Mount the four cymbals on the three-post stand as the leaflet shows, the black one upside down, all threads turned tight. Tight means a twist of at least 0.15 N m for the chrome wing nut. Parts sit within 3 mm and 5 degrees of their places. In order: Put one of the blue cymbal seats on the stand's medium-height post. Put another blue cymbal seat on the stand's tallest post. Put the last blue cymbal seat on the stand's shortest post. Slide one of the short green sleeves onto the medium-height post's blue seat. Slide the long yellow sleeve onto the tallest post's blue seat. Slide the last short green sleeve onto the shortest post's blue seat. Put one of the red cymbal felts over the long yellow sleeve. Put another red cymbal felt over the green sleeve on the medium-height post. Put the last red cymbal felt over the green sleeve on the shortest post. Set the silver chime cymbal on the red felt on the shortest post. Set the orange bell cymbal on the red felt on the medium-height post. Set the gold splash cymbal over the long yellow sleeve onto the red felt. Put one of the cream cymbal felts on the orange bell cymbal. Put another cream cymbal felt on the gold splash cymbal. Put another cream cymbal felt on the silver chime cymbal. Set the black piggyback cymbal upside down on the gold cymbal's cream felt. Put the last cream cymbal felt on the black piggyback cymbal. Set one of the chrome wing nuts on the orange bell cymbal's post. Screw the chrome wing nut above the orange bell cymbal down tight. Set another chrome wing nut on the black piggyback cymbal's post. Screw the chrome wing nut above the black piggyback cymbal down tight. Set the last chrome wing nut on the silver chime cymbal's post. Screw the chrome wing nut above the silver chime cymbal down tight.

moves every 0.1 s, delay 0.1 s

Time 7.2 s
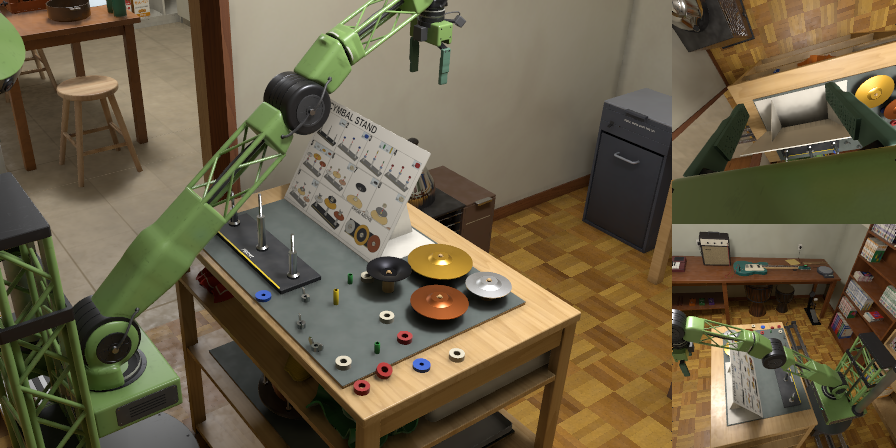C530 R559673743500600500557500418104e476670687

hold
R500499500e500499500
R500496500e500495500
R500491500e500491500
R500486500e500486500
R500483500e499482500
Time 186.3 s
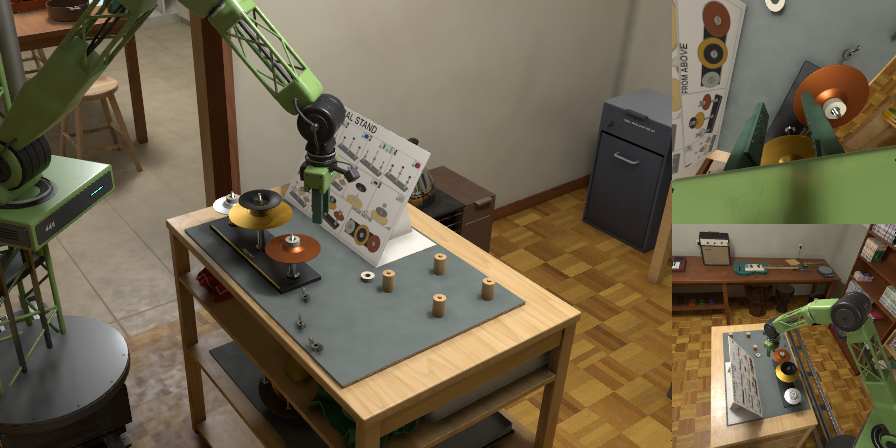C530 R496730645499600500473500404043e414590669

R543544481
R539545483
R535541485
R526531489
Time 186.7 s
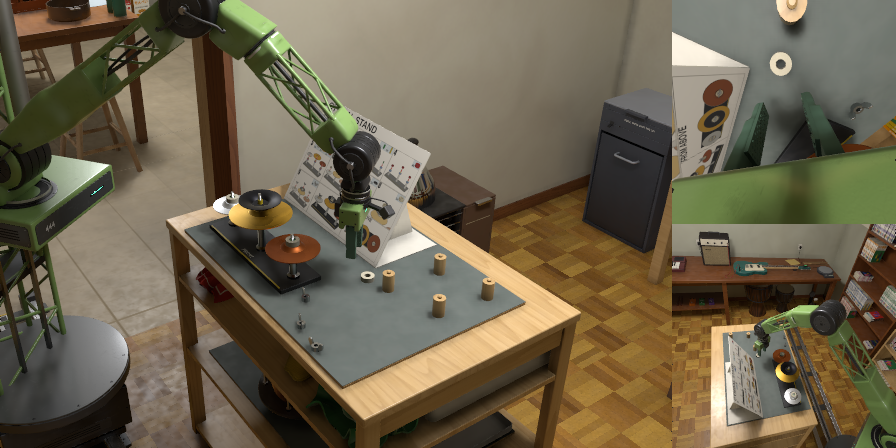C530 R514749637499600500473500404043e430610662

R516521493
R507509497
R503503499
hold
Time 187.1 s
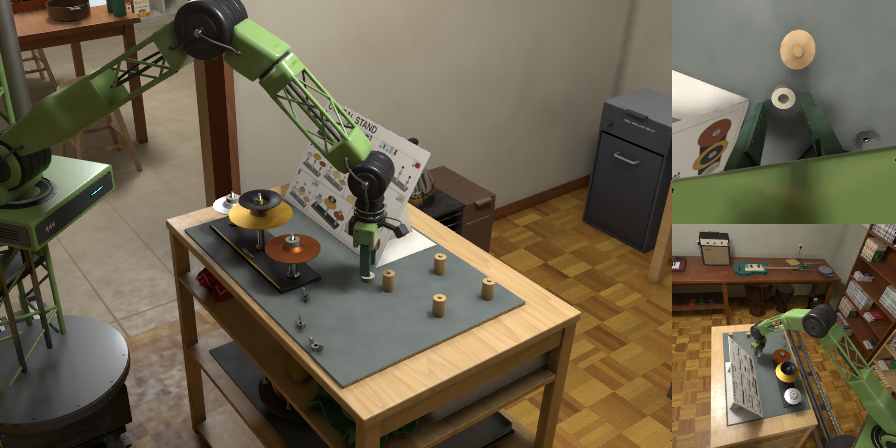C530 R518754635499600500473500404043e434616661

hold
hold
R500500500
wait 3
R500506500
R500512500
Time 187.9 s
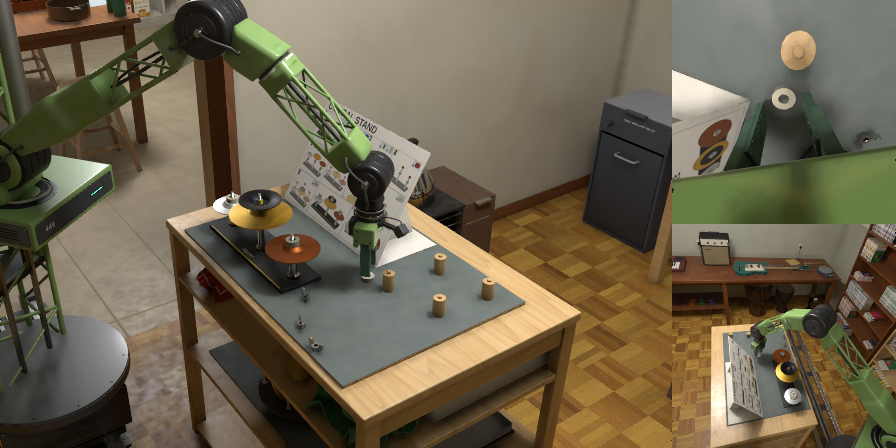C530 R518754635500600500473500404043e434616661

R501514500
R500510501
R500506501
R500503500
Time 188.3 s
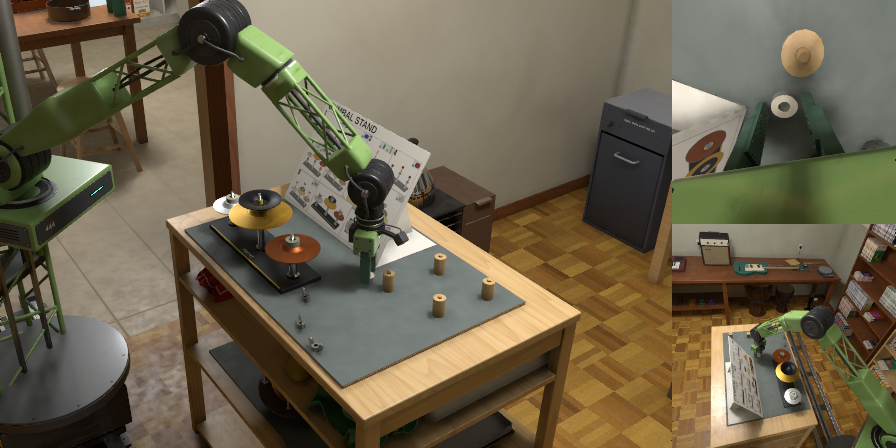C530 R518760635500600500473500404043e436619660

hold
R500500500500500499479
R500500500
hold
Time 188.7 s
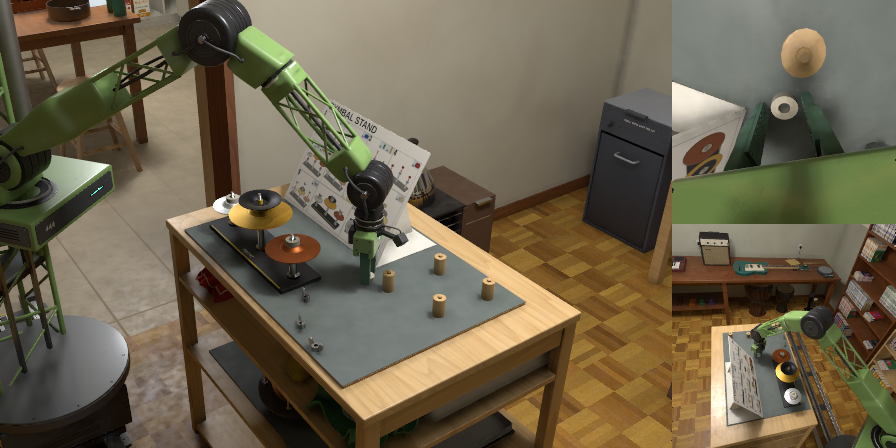C530 R518760635500600500473500404034e436619660

hold
hold
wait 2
R500500500500500500490
hold
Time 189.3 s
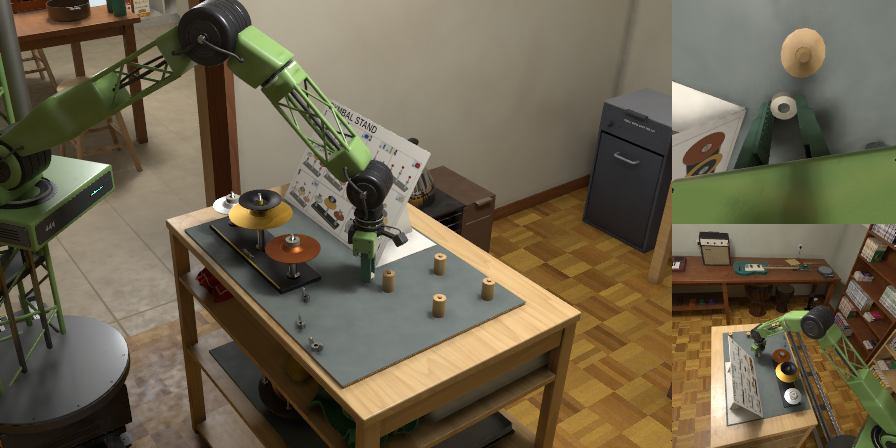C530 R518760635500600500473500404029e436619660

hold
hold
hold
R499490500
R497479501
